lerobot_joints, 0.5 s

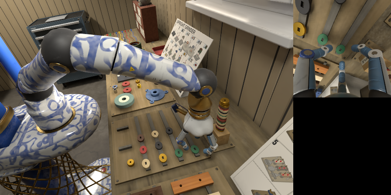R joints 48 56 35 72 -32 62 -10, 566 -266 29, -1 1 -100, 100 1 -1, 55, tips 0 -36 146, 31 18 146, -31 18 146. Torso joints 518. Base. Camera 393 -598 532, 8 79 -61, 97 -21 -14
{"j1.pos": 47.5, "j2.pos": 55.8, "j3.pos": 35.3, "j4.pos": 72.4, "j5.pos": -32.2, "j6.pos": 62.3, "j7.pos": -9.5, "grip.pos": 39, "thumb_x.pos": 0.0, "thumb_y.pos": -36.1, "thumb_z.pos": 146.2, "index_x.pos": 30.8, "index_y.pos": 17.6, "index_z.pos": 146.0, "middle_x.pos": -31.0, "middle_y.pos": 17.6, "middle_z.pos": 146.4, "t1.pos": 518.4, "forward.pos": 0.0, "left.pos": 0.0, "turn_left.pos": 0.0}

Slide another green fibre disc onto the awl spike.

{"j1.pos": 47.2, "j2.pos": 56.9, "j3.pos": 34.5, "j4.pos": 72.7, "j5.pos": -32.6, "j6.pos": 60.7, "j7.pos": -9.2, "grip.pos": 33, "thumb_x.pos": 0.0, "thumb_y.pos": -32.1, "thumb_z.pos": 146.2, "index_x.pos": 27.8, "index_y.pos": 15.6, "index_z.pos": 146.0, "middle_x.pos": -27.0, "middle_y.pos": 15.6, "middle_z.pos": 146.4, "t1.pos": 518.4, "forward.pos": 0.1, "left.pos": 0.0, "turn_left.pos": 0.0}
